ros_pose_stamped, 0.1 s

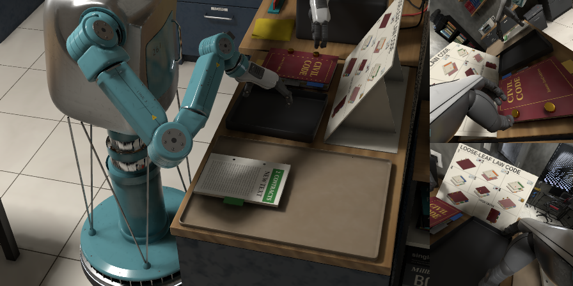R 443 -20 104, 1 33 -94, 100 -3 0, 96, tips 15 -12 123, 21 106 124, 4 106 125. L 513 326 85, -1 0 -100, -42 91 1, 33, tips 15 -23 124, 24 -70 125, 6 -71 125. Base. Camera 806 -1446 1143, -27 73 -63, 95 30 -5
right_pose: {position: {x: 0.4430, y: -0.0201, z: 0.1038}, orientation: {x: -0.709, y: -0.685, z: -0.121, w: 0.116}}
right_gripper: {position: 0.0960}
right_thumb: {thumb_x: 0.0150, thumb_y: -0.0120, thumb_z: 0.1231}
right_index: {index_x: 0.0212, index_y: 0.1056, index_z: 0.1242}
right_middle: {middle_x: 0.0040, middle_y: 0.1063, middle_z: 0.1253}
left_pose: {position: {x: 0.5128, y: 0.3264, z: 0.0851}, orientation: {x: 0.216, y: -0.976, z: -0.003, w: 0.003}}
left_gripper: {position: 0.0330}
left_thumb: {thumb_x: 0.0154, thumb_y: -0.0227, thumb_z: 0.1238}
left_index: {index_x: 0.0237, index_y: -0.0703, index_z: 0.1250}
left_middle: {middle_x: 0.0060, middle_y: -0.0710, middle_z: 0.1247}
base: {forward: 0.0000, left: 0.0000, turn_left: 0.000}

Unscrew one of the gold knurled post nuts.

right_pose: {position: {x: 0.4431, y: -0.0203, z: 0.1039}, orientation: {x: -0.709, y: -0.685, z: -0.121, w: 0.116}}
left_pose: {position: {x: 0.5129, y: 0.3263, z: 0.0848}, orientation: {x: 0.169, y: -0.986, z: -0.003, w: 0.003}}
left_gripper: {position: 0.0377}
left_thumb: {thumb_x: 0.0154, thumb_y: -0.0205, thumb_z: 0.1245}
left_index: {index_x: 0.0237, index_y: -0.0727, index_z: 0.1253}
left_middle: {middle_x: 0.0060, middle_y: -0.0728, middle_z: 0.1250}
base: {forward: -0.0001, left: 0.0001, turn_left: 0.000}
